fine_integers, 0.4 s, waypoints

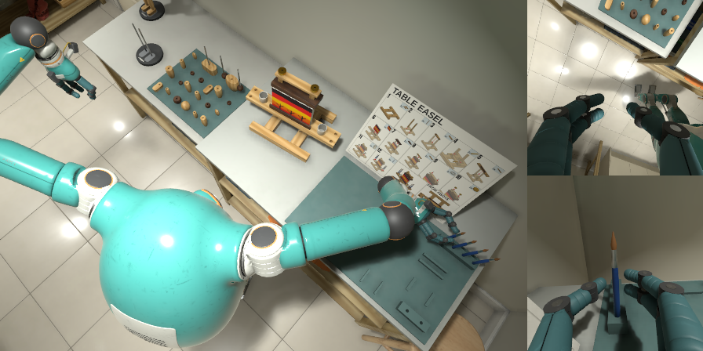R 334 -759 90, -41 -91 0, -91 41 0, 24, tips 0 -21 146, 12 20 147, -12 20 147. L 341 441 302, 0 0 -100, 0 -100 0, 30, tips 0 25 146, 12 -23 147, -12 -23 147. Base. Camera -25 -278 1102, 33 13 -93, 32 -95 -2
33366,-75889,8983,8940,-13791,8881,2373,0,-2083,14557,1152,2031,14705,-1152,1969,14659,34079,44089,30168,31407,-45,-28,3046,0,2451,14577,1151,-2305,14684,-1152,-2305,14684,0,0,0

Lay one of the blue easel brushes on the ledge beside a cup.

33200,-76213,8981,9000,-13740,8820,1583,0,-1633,14557,1152,1481,14705,-1151,1519,14659,33983,44106,30132,31324,-20,59,3035,0,2509,14614,1151,-2281,14697,-1152,-2282,14697,-31,15,1
